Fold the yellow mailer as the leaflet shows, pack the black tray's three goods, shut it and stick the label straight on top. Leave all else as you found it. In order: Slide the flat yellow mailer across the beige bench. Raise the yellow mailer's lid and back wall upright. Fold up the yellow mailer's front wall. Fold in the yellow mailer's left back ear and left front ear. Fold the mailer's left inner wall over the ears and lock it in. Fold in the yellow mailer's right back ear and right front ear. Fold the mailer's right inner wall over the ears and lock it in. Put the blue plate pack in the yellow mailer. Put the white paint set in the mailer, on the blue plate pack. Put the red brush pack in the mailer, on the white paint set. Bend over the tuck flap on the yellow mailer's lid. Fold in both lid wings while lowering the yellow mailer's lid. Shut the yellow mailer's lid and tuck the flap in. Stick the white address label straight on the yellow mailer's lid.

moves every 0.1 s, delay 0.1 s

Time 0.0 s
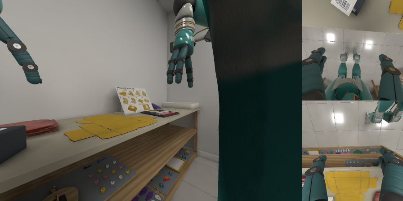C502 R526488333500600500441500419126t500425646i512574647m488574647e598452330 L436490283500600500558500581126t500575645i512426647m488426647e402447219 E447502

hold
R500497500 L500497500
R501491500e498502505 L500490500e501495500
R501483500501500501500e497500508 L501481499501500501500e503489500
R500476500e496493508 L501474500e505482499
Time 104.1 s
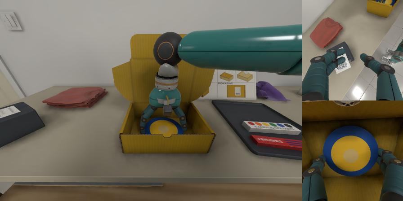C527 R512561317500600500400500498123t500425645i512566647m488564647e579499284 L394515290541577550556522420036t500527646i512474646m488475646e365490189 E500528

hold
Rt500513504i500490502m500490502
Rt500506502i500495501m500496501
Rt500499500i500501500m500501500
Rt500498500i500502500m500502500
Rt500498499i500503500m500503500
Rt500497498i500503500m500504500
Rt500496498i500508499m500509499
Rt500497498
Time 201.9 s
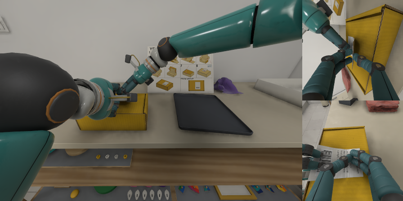C527 R473543345427569500499499600000t500494644i512502646m488501644e563486290 L473538324498547588500588453000t500508645i512492647m488493646e452552215 E500528

Rt500501500 L500498501t500508500i500493500m500493500
Rt500500501 L500497501t500509500i500494500m500494500
Rt500499500 L500497501t500509500m500495500
Rt500500499 L500497500t500506500
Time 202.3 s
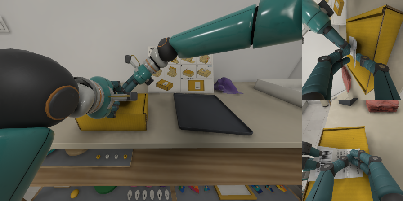C527 R473543345427568500499499600000t500494644i512502646m488502644e563486290 L473537324498547588500588453013t500516645i512486646m488487646e452552215 E500528

Rt500500499 L500497500m500498501
Lt500501500i500499500
L499498499t500499500
Lt500498500
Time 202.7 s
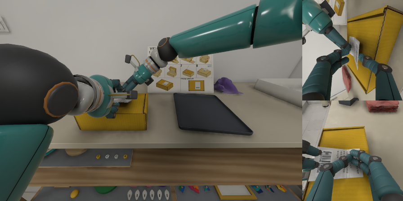C527 R473543345427568500499499600000t500493643i512502646m488501644e563486290 L473536324498547588500588453020t500521645i512485647m488484647e452551216 E500528

R502514495 L500499499t500496500
L500499499t500496500
Lt500496500
Rm500501502
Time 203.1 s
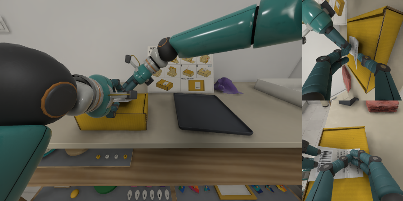C527 R473543345427568500499499600000t500493643i512502646m488502644e563486290 L473536324498547588500588453018t500519646i512484647m488484647e452552215 E500528

Lt500497499
hold
hold
Rt500500501 Lt500498499
